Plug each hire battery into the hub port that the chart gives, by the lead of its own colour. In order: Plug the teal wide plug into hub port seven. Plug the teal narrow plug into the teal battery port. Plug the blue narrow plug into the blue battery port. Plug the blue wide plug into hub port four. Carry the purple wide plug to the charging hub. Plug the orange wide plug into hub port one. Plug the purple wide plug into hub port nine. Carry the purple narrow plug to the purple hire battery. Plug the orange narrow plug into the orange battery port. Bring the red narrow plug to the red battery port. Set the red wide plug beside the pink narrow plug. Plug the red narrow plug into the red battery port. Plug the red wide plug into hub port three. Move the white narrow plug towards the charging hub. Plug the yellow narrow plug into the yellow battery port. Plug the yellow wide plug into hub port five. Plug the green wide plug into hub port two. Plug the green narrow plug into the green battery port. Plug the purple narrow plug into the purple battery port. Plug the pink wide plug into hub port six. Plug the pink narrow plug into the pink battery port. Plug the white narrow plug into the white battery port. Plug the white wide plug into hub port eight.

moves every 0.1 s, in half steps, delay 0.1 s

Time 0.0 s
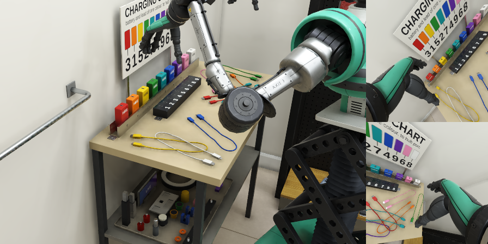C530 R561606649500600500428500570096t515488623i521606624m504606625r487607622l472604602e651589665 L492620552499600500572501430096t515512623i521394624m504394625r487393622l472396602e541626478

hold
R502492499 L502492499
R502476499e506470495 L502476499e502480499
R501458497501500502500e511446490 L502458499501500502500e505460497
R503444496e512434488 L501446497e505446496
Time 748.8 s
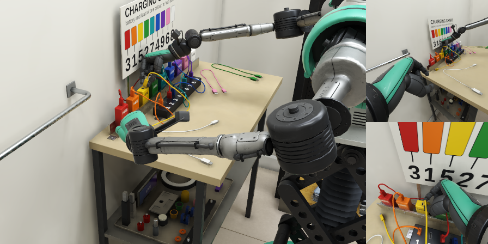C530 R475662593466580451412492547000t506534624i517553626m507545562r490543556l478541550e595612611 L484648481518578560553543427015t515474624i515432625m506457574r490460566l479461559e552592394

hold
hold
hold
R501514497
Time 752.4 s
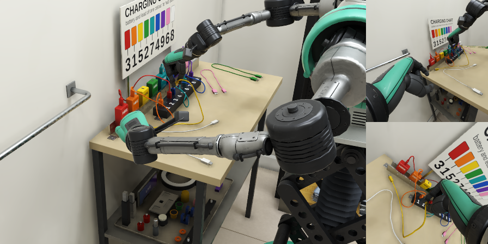C530 R501652568503599515411496546000t499538623i518551626m506544566r490542559l479540554e585601607 L484648481518578560553543427015t515474624i515432625m506457574r490460566l479461559e552592394

R525526458535498480500t508519496i502483494m500501498r500501498l500500499
R520526461535498480500t504519495i503485495m500500497r500500497
R509524466535498480500t506519496i502488496m500500497r500500497
R503526466535498480500t509514497i501492497m500500497r500501498l500501498
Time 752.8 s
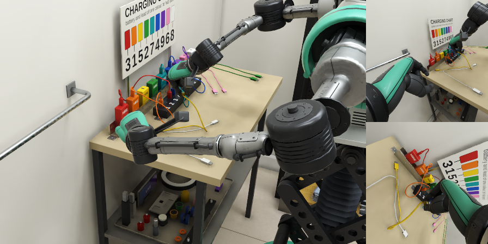C530 R507658560517590540410497544000t503534625i517551626m506544568r490541560l478540555e575601596 L484648481518578560553543427015t515474624i515432625m506457574r490460566l479461559e552592394

R500526470535498480500m500500499r500501499l500501499
R498528470534498483500r500501500l501500500
R496530476532498484500i501493498m500500502r500500501
R497534479527498486500e492532427
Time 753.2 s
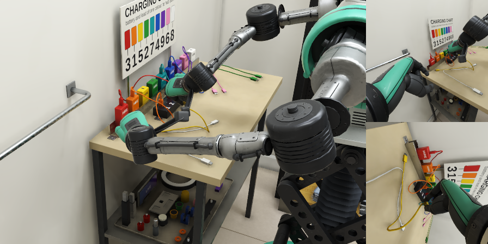C530 R507663554528574561409499542000t503533625i517550625m506544566r490542559l478541553e567603579 L483648481518578559553543427015t515474624i515432625m506457574r490460566l479461559e552592394

R498542486520498491500e505544441
R500550491513498494500t510516497i502492497l500500501e512548453
R501554497509498496500t510515498e514546463
R502554499505498498500i501491497m500500499e516542467
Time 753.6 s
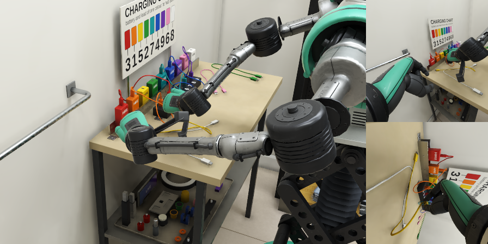C530 R507670552533562572409500542000t503533625i517552626m506544568r490542559l479540554e567611565 L483648481518578560553543427015t515474624i515432625m506457574r490460566l479461559e552592394

R500546500504498498500i500494498e515532474
R500534500t509516497i500493498e513524479
R500534500t510514497e511526480
R500534500500500500500m500500501e515526478
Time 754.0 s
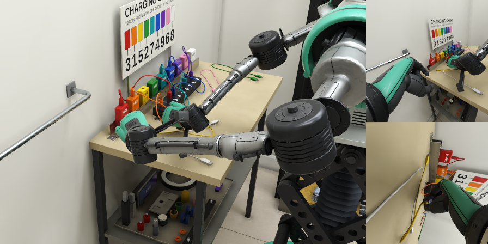C530 R507681552533558575409500541000t503534625i517552626m506544567r490542560l478540554e571618559 L483648481518578560553543427015t515474624i515432625m506457574r490460566l479461559e552592394

R500528500e512520482
R499516498e508512488
R502508499t511514498r500500501
Rt511515497i502489496
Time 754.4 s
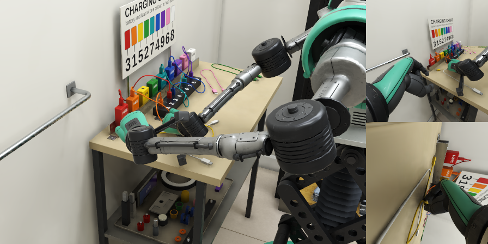C530 R507686551534557575409500541000t505534625i516553626m506544568r490542560l478540554e573622555 L484648481518578560553543427015t515474624i515432625m506457574r490460566l479461559e552592394

Rt510517497i502488496m500500499r500500499l500500499
R500504504t508518496i502486495m500500498
Rt508519495i503485495m500500497r500501497l500501498
Rt508521495i503484495m500500497
